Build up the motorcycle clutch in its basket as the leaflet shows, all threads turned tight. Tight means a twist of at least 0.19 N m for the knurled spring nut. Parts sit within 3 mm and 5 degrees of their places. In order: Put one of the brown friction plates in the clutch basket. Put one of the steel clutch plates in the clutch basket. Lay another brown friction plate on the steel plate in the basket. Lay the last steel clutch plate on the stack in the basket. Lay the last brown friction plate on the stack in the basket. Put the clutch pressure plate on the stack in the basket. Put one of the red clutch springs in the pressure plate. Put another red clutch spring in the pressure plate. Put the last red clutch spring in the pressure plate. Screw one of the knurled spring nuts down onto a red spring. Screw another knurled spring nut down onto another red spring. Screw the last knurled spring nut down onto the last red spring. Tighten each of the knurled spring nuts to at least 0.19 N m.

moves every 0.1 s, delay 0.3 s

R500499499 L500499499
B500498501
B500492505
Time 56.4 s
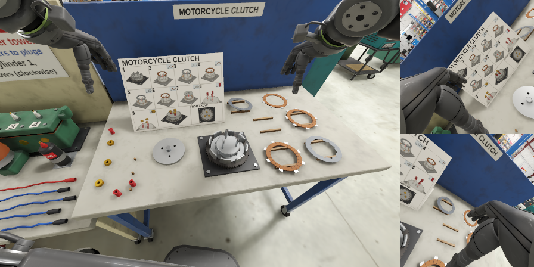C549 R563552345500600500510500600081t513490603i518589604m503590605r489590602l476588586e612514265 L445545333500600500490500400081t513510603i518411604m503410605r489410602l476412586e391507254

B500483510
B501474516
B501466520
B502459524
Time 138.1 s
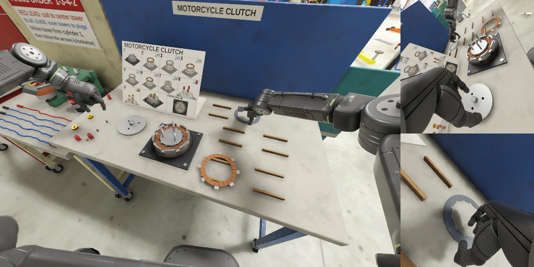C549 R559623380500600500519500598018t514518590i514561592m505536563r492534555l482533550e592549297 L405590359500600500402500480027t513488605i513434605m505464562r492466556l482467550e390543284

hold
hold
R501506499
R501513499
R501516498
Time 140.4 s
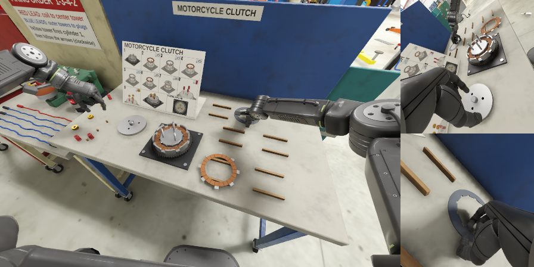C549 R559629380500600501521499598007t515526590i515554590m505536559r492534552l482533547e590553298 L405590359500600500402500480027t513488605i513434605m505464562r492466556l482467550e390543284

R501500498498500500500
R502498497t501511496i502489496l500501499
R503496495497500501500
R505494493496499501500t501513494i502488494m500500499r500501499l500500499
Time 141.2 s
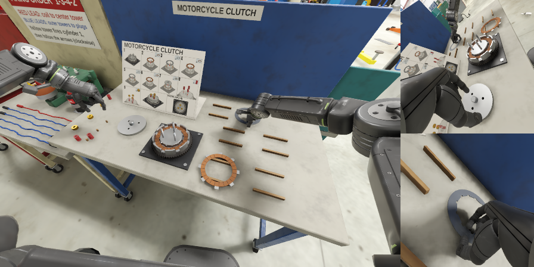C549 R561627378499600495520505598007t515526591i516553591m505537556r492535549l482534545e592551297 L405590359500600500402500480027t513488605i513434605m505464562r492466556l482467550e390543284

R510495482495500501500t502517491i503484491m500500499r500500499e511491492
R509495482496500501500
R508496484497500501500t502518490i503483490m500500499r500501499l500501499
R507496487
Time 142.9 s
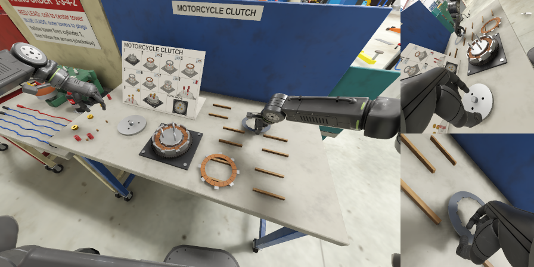C549 R564623361497599485520516597006t515526591i515553592m506537554r492536548l481535543e604545289 L405590359500600500402500480027t513488605i513434605m505464562r492466556l482467550e390543284

R493500477501500500500
R493500477502500500500
R494501479504500499500
R496502482505500499500
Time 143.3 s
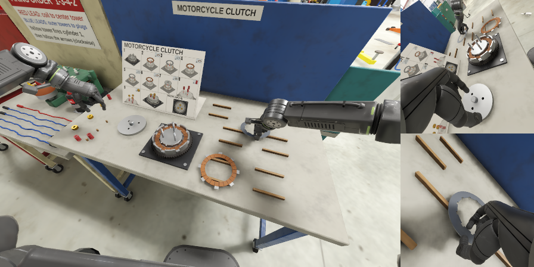C549 R561623352497599485520516597006t515526591i515553592m506537554r492536548l481535543e606543286 L405590359500600500402500480027t513488605i513434605m505464562r492466556l482467550e390543284

R496503483506499499500
R496502484506499499500
R496502484505500499500
R496501485504500499500
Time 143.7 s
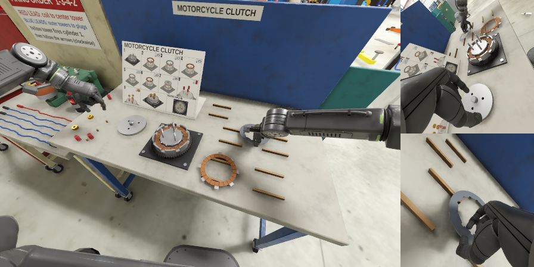C549 R559624346498599490520510597006t515526591i515553592m506537554r492536548l481535543e609544284 L405590359500600500402500480027t513488605i513434605m505464562r492466556l482467550e390543284

R496502487503500499500t500517490i503484490m500501499r499500499e502501499
R497502490503500500500e500501500
R498502493503500500500i503484490
R499502495t501517490
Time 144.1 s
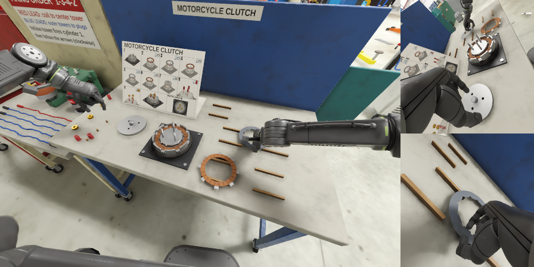C549 R557624340499600496520504598006t515526591i515553592m506537554r492536548l481535543e611545282 L405590359500600500402500480027t513488605i513434605m505464562r492466556l482467550e390543284

R500501497502500499500
hold
R501501499500500500500
hold
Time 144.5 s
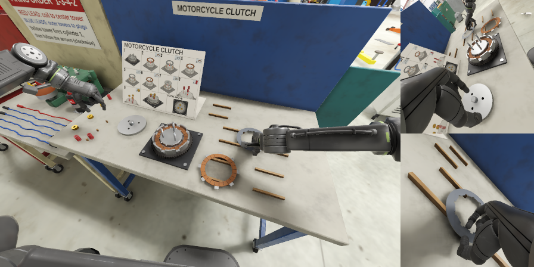C549 R556625338499600500520500598007t513526591i515553592m505538553r491536547l481535543e611546282 L405590359500600500402500480027t513488605i513434605m505464562r492466556l482467550e390543284

hold
Rt502513493i503487493
Rt501505498i501495498
Rt499499500i499500500
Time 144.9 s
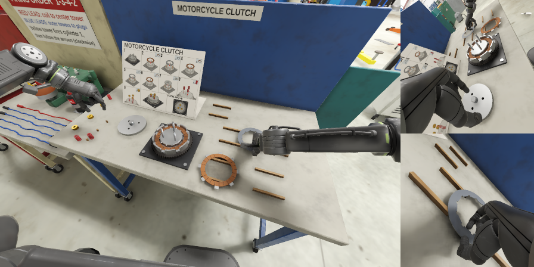C549 R556625338500600500520500598007t514526591i515553592m505538553r491536547l481535543e611546282 L405590359500600500402500480027t513488605i513434605m505464562r492466556l482467550e390543284

Rt499498500i499502500
Rt499497500i499503500
Rt500497501
Rt500494501i499506500m500499501r500499501l500500501
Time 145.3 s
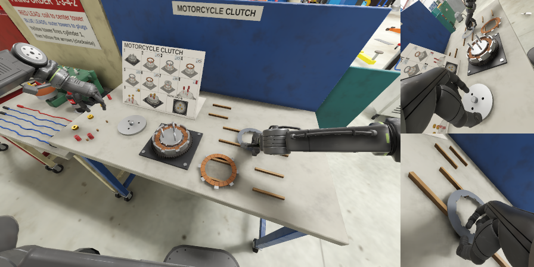C549 R556625339500600500520500598007t514526591i515553592m505538553r491536547l481535543e611546282 L405590359500600500402500480027t513488605i513434605m505464562r492466556l482467550e390543284

Rt500493500i499507499m500499504r500500503l500500502
Rm500500505r500499503l500499503
Rt500497499m500500505r501498504l501498505
Rm500500505r500498505
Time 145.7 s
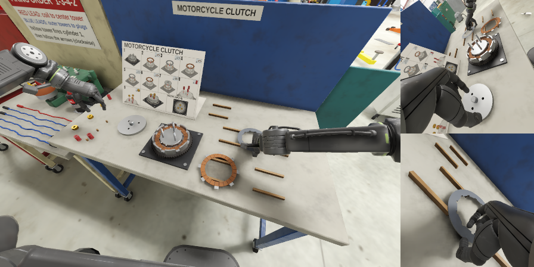C549 R556626338500600500520500598014t513521592i514558592m506538553r491536548l481535543e611546282 L405590359500600500402500480027t513488605i513434605m505464562r492466556l482467550e390543284

Rm500499504r500500503
Rm500499503r500501503
Rr500500502l500500501
Rm500500501
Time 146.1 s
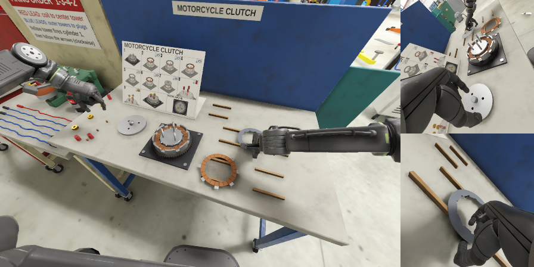C549 R556625338500600500520500598020t513517591i514562591m505537560r492534553l482533548e611546282 L405590359500600500402500480027t513488605i513434605m505464562r492466556l482467550e390543284

hold
R501498499
R501492499l501500501
R501484499
R503476499500499500500
R507472499500497500500
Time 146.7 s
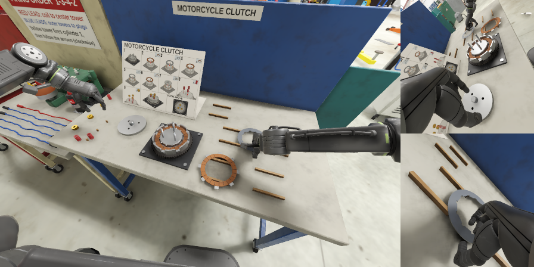C549 R556625338500600500520500598020t513517591i514562591m505537562r491534555l482533549e611545282 L405590359500600500402500480027t513488605i513434605m505464562r492466556l482467550e390543284

R515472500500492500500
R522474501500489500500e521495473
R523478501500488500500
R520483500500490500500
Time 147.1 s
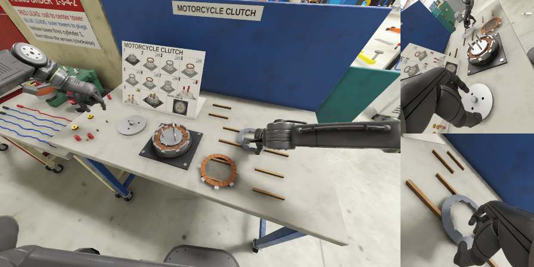C549 R558617338500600500517500598020t513517591i514562591m505537562r491534555l482533550e615541278 L405590359500600500402500480027t513488605i513434605m505464562r492466556l482467550e390543284

R512490500
hold
R501498499
hold
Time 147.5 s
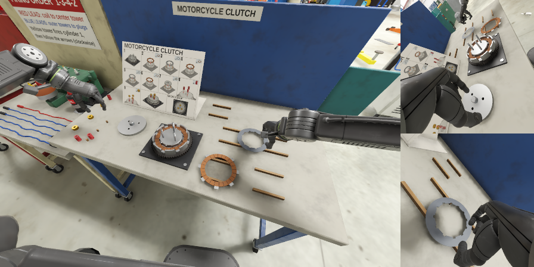C549 R565610339500600500504500600020t513517591i514562591m505537562r491534555l482533550e620541269 L405590359500600500402500480027t513488605i513434605m505464562r492466556l482467550e390543284

hold
Ri500499501
Rt500499503i499502505
Rt501492510i499511511
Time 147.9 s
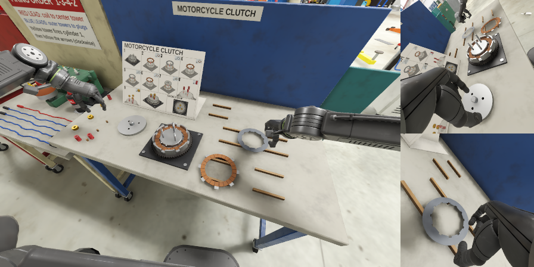C549 R566609339500600500503500600020t513517591i514562591m505537562r491534555l482533550e621540269 L405590359500600500402500480027t513488605i513434605m505464562r492466556l482467550e390543284

Rt502481513i499521512
Rt500476509i500523507
Rt500481503
Rt498490500
hold
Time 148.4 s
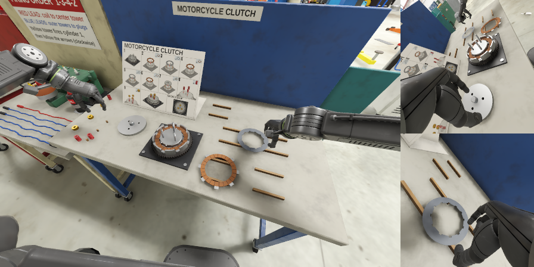C549 R566609339500600500503500600040t515505602i512579604m505537562r491534555l482533550e621540269 L405590359500600500402500480027t513488605i513434605m505464562r492466556l482467550e390543284

Rt499498500
R499499500t500507501i500498501 L502499498500499500500
R493494501500498501500t500511501i500492501 L508496497499494500500
R487489503500496502500t500513501i500489501 L517493494498487499500
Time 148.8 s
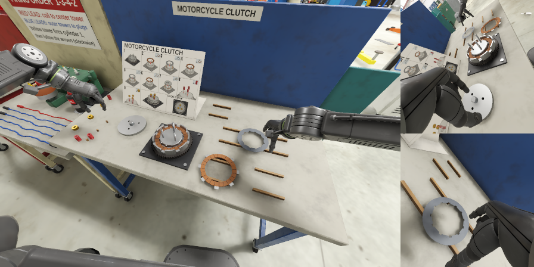C549 R566609339500600500503500600060t513490603i513589604m505537562r491534555l482533550e621540269 L405590359500600500402500480027t513488605i513434605m505464562r492466556l482467550e390543284

R485486505500495503500i500488500 L527492493498482499500
R488487506501495503500i500492499 L536494492498480499500
R494490507500495503500t500502499i500492499 L546497492497479499500
R500493508500494503500t500502498 L553500492497478498500e496495492
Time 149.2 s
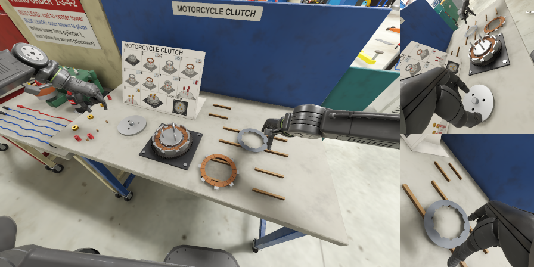C549 R563607340498600500500500600045t513500604i513579606m505537562r491534555l482533550e619539270 L409589358500600498405500470027t513488605i513434605m505464562r492466556l482467550e387542280

R504495508500494503500t500508499i500494500 L558502492498478497500e499493496
R506495508500494504500t500503500i500495500 L559503491498478497500
R507496508500494504500t500513499i501484498m500500498r500500498l500500498 L560504491498478497500
R507497508500494503500t500502500i500499500m499500500r501500500l500499500 L560505491498478497500e509491512
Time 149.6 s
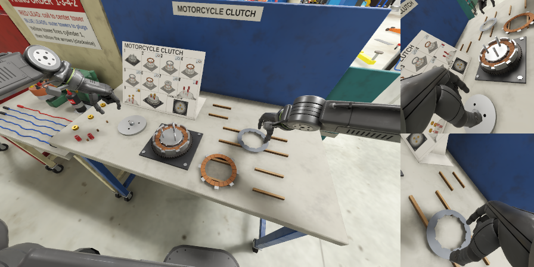C549 R560603343495600499493500600035t513505605i513569605m505537562r491534555l482533550e619538271 L426588356502600495416499446027t513488605i513434605m505464562r492466556l482467550e385541276

R507499508500494503500t500508500i500495500r501500500 L561507492498478497500e513492518
R508501508500494503500t499498500i499508501m500500501r500500501l500500501 L562509492498477497500e517492523
R509503508500494503500t500498500 L563511492499477496500
R510503508500494503500 L563511492499477496500
